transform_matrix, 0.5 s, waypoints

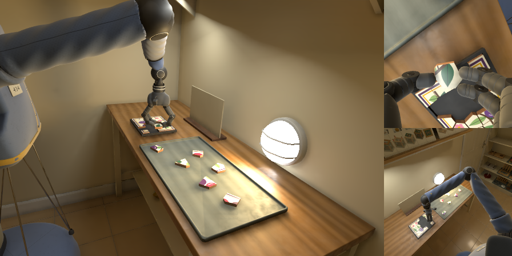R 702 83 61, 0 0 -100, -89 46 -1, 35, tips 0 -31 159, 15 26 160, -15 27 160. Base. Camera 472 -1061 519, 32 87 -37, 95 -31 7
matrix: -0.465 -0.885 0.005 0.702 -0.885 0.465 -0.005 0.083 0.002 -0.007 -1.000 0.061; gripper: 0.035; thumb: 0.000 -0.031 0.159; index: 0.015 0.026 0.160; middle: -0.015 0.027 0.160
base: 0.000 0.000 0.000

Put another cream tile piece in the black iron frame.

matrix: -0.943 -0.331 0.012 0.717 -0.331 0.943 0.003 0.166 -0.012 -0.002 -1.000 0.060; gripper: 0.020; thumb: 0.000 -0.025 0.157; index: 0.015 0.021 0.159; middle: -0.015 0.022 0.159
